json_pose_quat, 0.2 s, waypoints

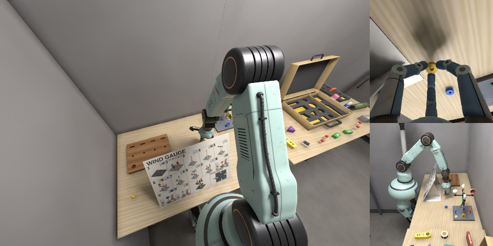R 411 -49 56, 0 0 -100, 56 -83 0, 22, tips 0 -18 146, 17 10 146, -17 10 146. Base. Camera 43 190 771, 60 -17 -78, -27 -96 0
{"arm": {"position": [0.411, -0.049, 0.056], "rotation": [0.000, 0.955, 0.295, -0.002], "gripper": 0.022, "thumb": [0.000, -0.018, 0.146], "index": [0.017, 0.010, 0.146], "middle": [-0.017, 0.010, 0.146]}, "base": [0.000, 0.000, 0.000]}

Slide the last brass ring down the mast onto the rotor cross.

{"arm": {"position": [0.428, -0.072, 0.107], "rotation": [0.001, 0.961, 0.277, -0.002], "gripper": 0.006, "thumb": [0.000, -0.013, 0.144], "index": [0.012, 0.007, 0.144], "middle": [-0.012, 0.006, 0.144]}}
